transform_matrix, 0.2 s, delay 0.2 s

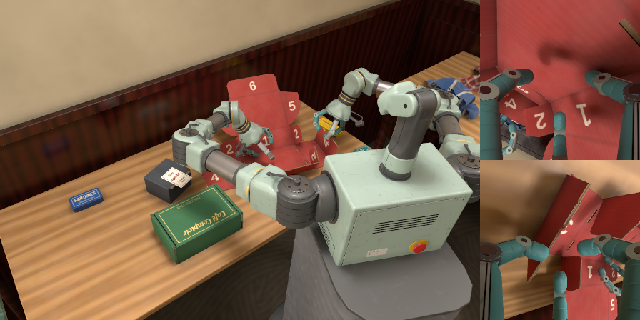R 563 -76 860, -6 41 -91, -14 90 42, 41, tips 0 -24 129, 26 16 133, -26 15 133. L 557 153 820, 2 -57 -82, 24 80 -55, 73, tips 0 43 146, 39 -23 147, -39 -23 147. Base. Camera -541 458 1796, 73 -14 -67, -18 -98 0
right matrix: -0.988 -0.137 -0.065 0.563 -0.152 0.898 0.412 -0.076 0.002 0.418 -0.909 0.860; gripper: 0.041; thumb: 0.000 -0.024 0.129; index: 0.026 0.016 0.133; middle: -0.026 0.015 0.133
left matrix: -0.972 0.236 0.018 0.557 0.185 0.803 -0.567 0.153 -0.149 -0.548 -0.823 0.820; gripper: 0.073; thumb: 0.000 0.043 0.146; index: 0.039 -0.023 0.147; middle: -0.039 -0.023 0.147
base: 0.000 0.000 0.000

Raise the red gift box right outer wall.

right matrix: -0.988 -0.138 -0.066 0.563 -0.153 0.897 0.415 -0.075 0.002 0.420 -0.907 0.854; gripper: 0.048; thumb: 0.000 -0.034 0.134; index: 0.027 0.016 0.133; middle: -0.027 0.015 0.133
left matrix: -0.974 0.226 -0.003 0.553 0.185 0.789 -0.586 0.149 -0.130 -0.571 -0.810 0.806; gripper: 0.084; thumb: 0.000 0.059 0.148
